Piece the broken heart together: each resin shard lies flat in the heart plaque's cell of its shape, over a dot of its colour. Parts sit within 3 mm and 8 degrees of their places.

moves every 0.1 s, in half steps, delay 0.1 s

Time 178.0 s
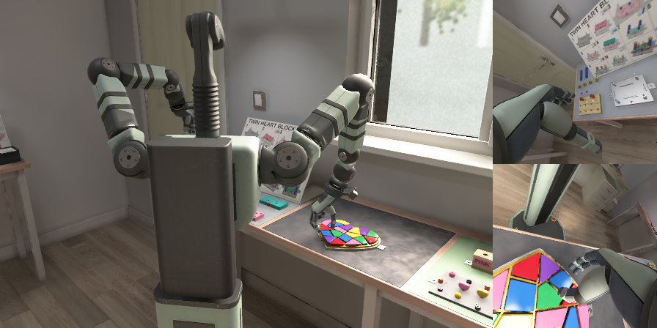C518 R565652547522598497402522497037t512514604i520564605m505564605r492534555e577534525 L442588621500600500485499401081t513510603i518411604m503411605r489410602e393522547

R518456487500508502500t500488500i500511500m500511500
R537454478501518504500t500488500i500511500m500512500
R558452468501526508500t500488500i500511500m500512500
R575456461502534510500t500490500i500509500m500510500e508484438
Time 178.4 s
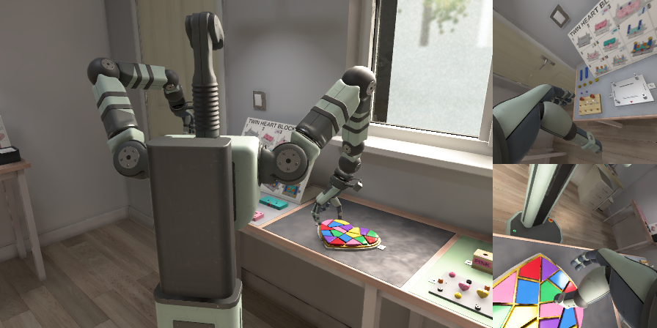C518 R570643544519598496402519506064t512501605i520578606m505578605r492534555e578528513 L441588621500600500485499401081t513510603i518411604m503411605r489410602e393522547

R586462455504540510500i500506500e501488457
R592474454504542510500e508500472
R594486454506542509500e522516476
R593498452506542509500e535530476
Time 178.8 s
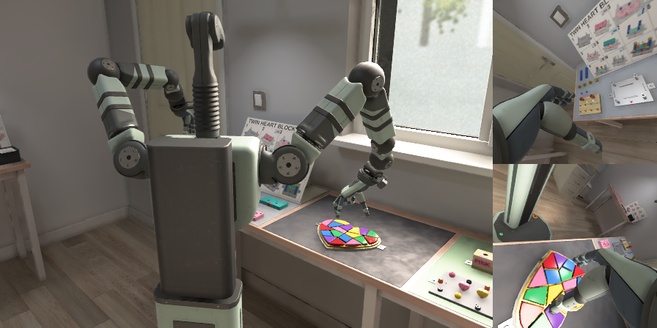C518 R586636536511599494406512531079t512493604i520586605m505585605r492534555e578527506 L442587621500600500485500401081t513510603i518411604m503411605r489410602e393522547

R593504450506542509500e542540471
R587506451505538507500e541544467
R576504457507534505500e535544466
R557502466505526503500e526536473
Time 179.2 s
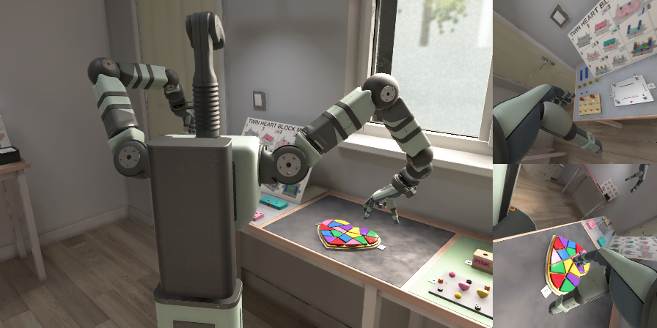C518 R606637526503600496419505558079t512493604i520585606m505586605r492534555e586534499 L442587621500600500485500401081t513510603i518411604m503411605r489410602e393522547

R537498478505518503500e519528483
R520498489502512502500e511516492
R507500495
R500498498
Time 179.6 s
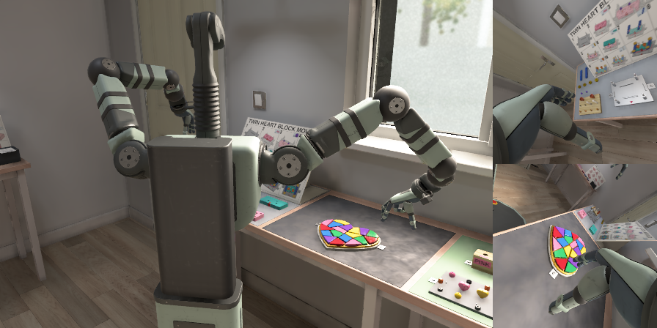C518 R616637521500600499429501571079t512493604i520585606m505586605r492534555e591541495 L442587621500600500485500401081t513510603i518411604m503411605r489410602e393522547

hold
R498498498
hold
hold
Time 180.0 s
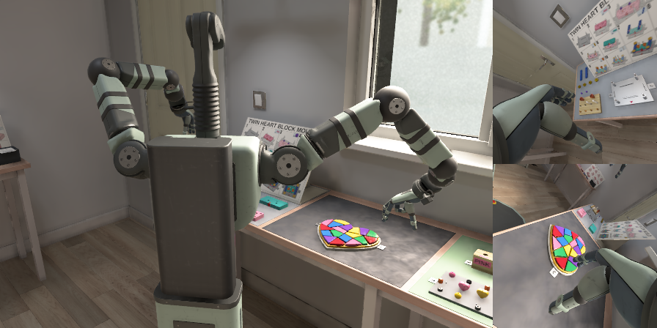C518 R616637521500600499429501571079t512493604i520585606m505586605r492534555e591541495 L442588621500600500485500401081t513510603i518411604m503411605r489410602e393522547

hold
hold
hold
hold
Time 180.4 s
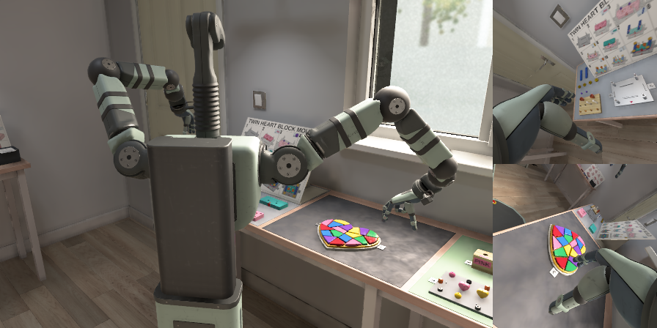C518 R616637521500600499429501571079t512493604i520585606m505586605r492534555e591541495 L442588621500600500485500401081t513510603i518411604m503411605r489410602e393522547

done
